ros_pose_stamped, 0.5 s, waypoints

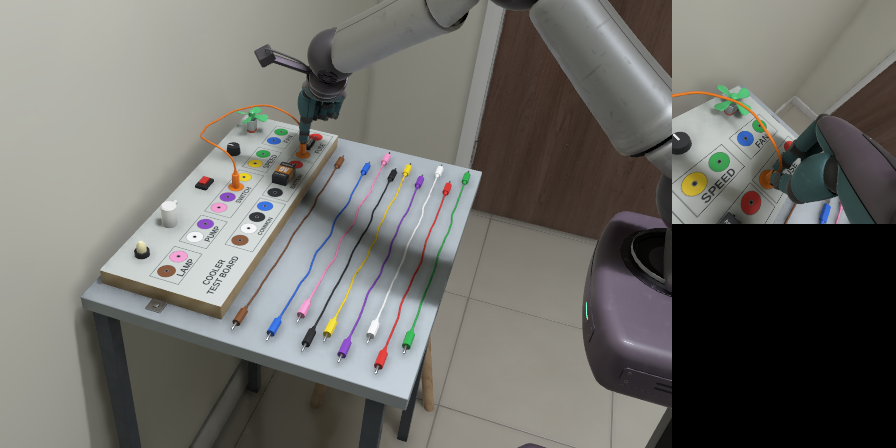R 653 -241 891, 14 4 -99, 27 -96 0, 0, tips 15 37 125, 17 51 126, 6 45 63, -10 42 56, -22 41 51. Base. Camera 288 787 1534, 22 -76 -61, -94 -32 7
pose: {position: {x: 0.6532, y: -0.2413, z: 0.8906}, orientation: {x: -0.988, y: -0.134, z: -0.073, w: 0.012}}
gripper: {position: 0.0000}
thumb: {thumb_x: 0.0148, thumb_y: 0.0368, thumb_z: 0.1249}
index: {index_x: 0.0167, index_y: 0.0513, index_z: 0.1256}
middle: {middle_x: 0.0064, middle_y: 0.0448, middle_z: 0.0625}
ring: {ring_x: -0.0102, ring_y: 0.0418, ring_z: 0.0564}
little: {little_x: -0.0217, little_y: 0.0415, little_z: 0.0511}
base: {forward: 0.0000, left: 0.0000, turn_left: 0.000}

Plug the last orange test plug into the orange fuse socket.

pose: {position: {x: 0.6520, y: -0.2417, z: 0.8705}, orientation: {x: -0.988, y: -0.134, z: -0.070, w: 0.013}}
thumb: {thumb_x: 0.0161, thumb_y: 0.0513, thumb_z: 0.1208}
index: {index_x: 0.0192, index_y: 0.0387, index_z: 0.1211}
middle: {middle_x: 0.0064, middle_y: 0.0448, middle_z: 0.0624}
ring: {ring_x: -0.0101, ring_y: 0.0432, ring_z: 0.0558}
little: {little_x: -0.0216, little_y: 0.0421, little_z: 0.0512}
base: {forward: -0.0002, left: 0.0001, turn_left: 0.000}
